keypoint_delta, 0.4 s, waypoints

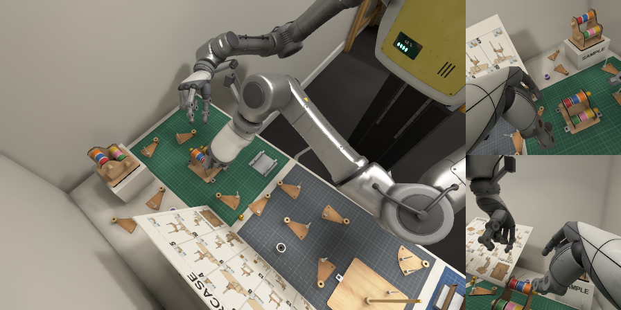R -121 580 455, 3 58 -81, -45 -72 -53, 31, tips 13 18 134, 16 84 136, 7 47 80, -11 43 71. L -53 584 338, -8 96 27, 65 -15 74, 31, tips 14 -18 123, 16 -83 125, 7 -47 80, -11 -43 71. Base. Camera 737, -3 87 50, 100 4 0

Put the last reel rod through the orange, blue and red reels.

done
